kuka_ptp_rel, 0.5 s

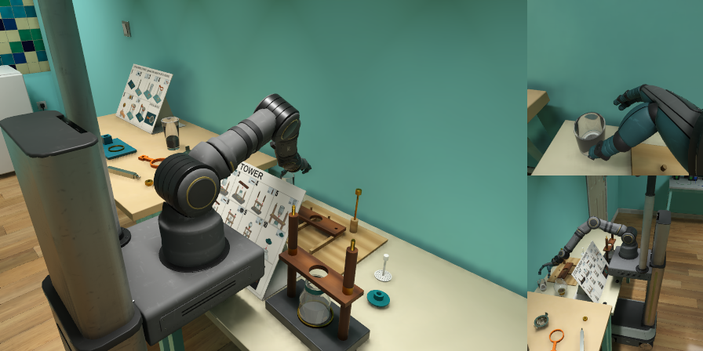R joints 2 67 32 79 32 -15 -7, 639 261 117, 17 62 -77, 96 -26 0, 75, tips 13 -4 104, 18 83 105, 3 83 105. Torso joints 569. Base. Camera -269 -590 708, 60 67 -44, 74 -67 -1

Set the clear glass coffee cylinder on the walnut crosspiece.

PTP_REL {A1 -3.89, A2 4.11, A3 -1.64, A4 -5.52, A5 1.46, A6 0.10, A7 -0.45}
GRIP(75.4)
